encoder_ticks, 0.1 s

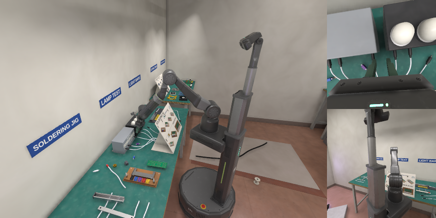R joints -46 58 79 -12 27 29, 549 385 869, 25 13 -96, 45 -89 0, 29. Torso joints 528. Base. Camera -454 1100 1666, 62 -65 -43, -73 -69 -1
1525,2713,2951,1913,2354,2380,29,528,0,0,2048

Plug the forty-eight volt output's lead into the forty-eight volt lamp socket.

1573,2707,2984,1905,2329,2405,29,528,0,0,2048
